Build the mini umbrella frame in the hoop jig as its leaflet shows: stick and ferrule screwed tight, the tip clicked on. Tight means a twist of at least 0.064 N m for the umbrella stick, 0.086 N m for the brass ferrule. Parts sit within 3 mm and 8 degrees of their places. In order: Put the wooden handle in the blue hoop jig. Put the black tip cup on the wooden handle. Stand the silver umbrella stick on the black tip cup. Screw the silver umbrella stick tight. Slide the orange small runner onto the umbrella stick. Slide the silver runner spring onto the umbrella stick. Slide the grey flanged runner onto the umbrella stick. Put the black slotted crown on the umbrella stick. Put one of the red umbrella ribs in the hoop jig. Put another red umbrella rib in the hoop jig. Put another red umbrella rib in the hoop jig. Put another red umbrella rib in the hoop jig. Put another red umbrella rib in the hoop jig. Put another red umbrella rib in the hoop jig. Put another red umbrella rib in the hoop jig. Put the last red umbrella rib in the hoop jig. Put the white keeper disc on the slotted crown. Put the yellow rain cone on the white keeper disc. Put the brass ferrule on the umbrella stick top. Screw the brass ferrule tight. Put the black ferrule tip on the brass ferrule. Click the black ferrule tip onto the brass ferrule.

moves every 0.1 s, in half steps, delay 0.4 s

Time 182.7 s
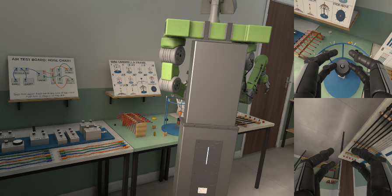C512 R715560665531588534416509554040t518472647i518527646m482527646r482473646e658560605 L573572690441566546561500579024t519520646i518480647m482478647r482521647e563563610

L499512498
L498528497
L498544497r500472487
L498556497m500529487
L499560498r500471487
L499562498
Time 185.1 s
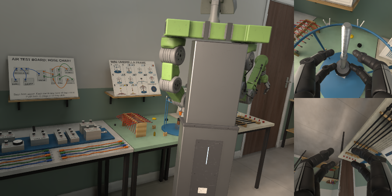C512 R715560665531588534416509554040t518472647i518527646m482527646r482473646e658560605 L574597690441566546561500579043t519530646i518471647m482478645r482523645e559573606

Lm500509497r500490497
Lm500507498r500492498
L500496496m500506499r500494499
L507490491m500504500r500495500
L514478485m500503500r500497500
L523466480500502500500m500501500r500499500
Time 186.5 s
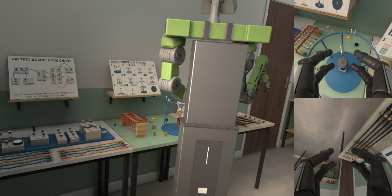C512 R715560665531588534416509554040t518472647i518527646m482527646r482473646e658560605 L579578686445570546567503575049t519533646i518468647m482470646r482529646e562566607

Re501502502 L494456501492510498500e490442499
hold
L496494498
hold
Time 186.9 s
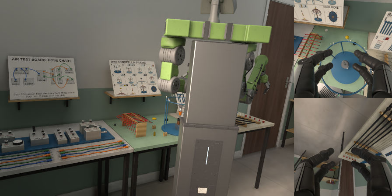C512 R715560665531588534416509554040t518472647i518527646m482527646r482473646e658560605 L576557688453577543576510564049t519533646i518468647m482468646r482533646e562551611

hold
B503500500
B511502500
B522504500
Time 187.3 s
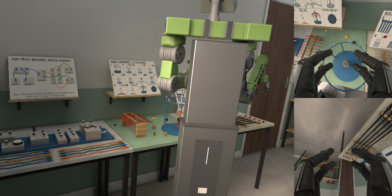C512 R715560665532588534416509554040t518472647i518527646m482527646r482473646e658560605 L576553688455579543578511561049t519533646i518468647m482468646r482533646e561543611

B534506500
B543508500
B549509500
B551509500
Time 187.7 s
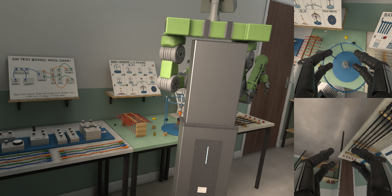C512 R715560667531588535416508554040t518472647i518527646m482527646r482473646e658560607 L576552690455578543578510562049t519533646i518468647m482468646r482533646e561544613

B551509500
B547509500
B541507500
B532505500
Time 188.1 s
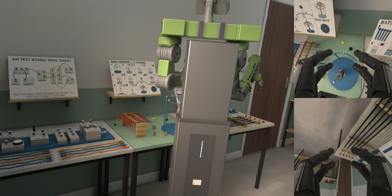C512 R711560687531588534416509554040t518472647i518527646m482527646r482473646e655560623 L572553710455578543578511562049t519533646i518468647m482468646r482533646e558544629

B520503500
B508502500
hold
hold
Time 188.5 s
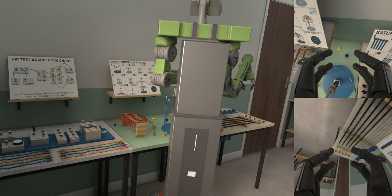C512 R708560706532589534416509554040t518472647i518527646m482527646r482473646e652560643 L569553729455578543578511562049t519533646i518468647m482468646r482533646e554543649

hold
hold
hold
hold
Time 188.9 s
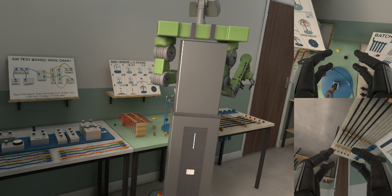C512 R708560709531588534416509554040t518472647i518527646m482527646r482473646e651560648 L569553732455578543578511562049t519533646i518468647m482468646r482533646e553543654

hold
hold
hold
hold
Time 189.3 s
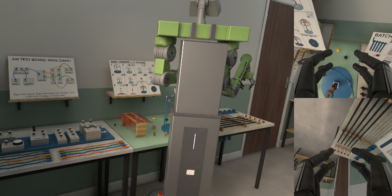C512 R708560709531588534416509554040t518472647i518527646m482527646r482473646e651560649 L569553732455578543578511562049t519533646i518468647m482468646r482533646e554544655

L494516501495504499500
L490536506487510498500e490508503
L484564509478516499500e483510503
L483584510471522498500e481518507
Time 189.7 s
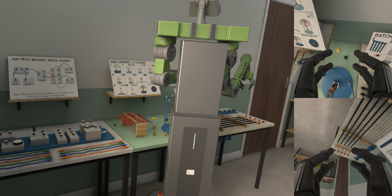C512 R708560709531588534416509554040t518472647i518527646m482527646r482473646e651560648 L569553732455578543578511562049t519533646i518468647m482468646r482533646e554543654

L481600511466526497500e478526510
Re501500502 L479602512465528495500e481532516
L479602512466530494500
L479604512467532491500
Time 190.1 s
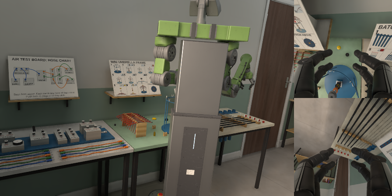C512 R708560709531588534416509554040t518472647i518527646m482527646r482473646e651560648 L567563733459583537583517553049t519533646i518468647m482467646r482533646e551545655

L479604515469532490500
L479604515471532489500
L479604512471532487500
L479604512472532484500
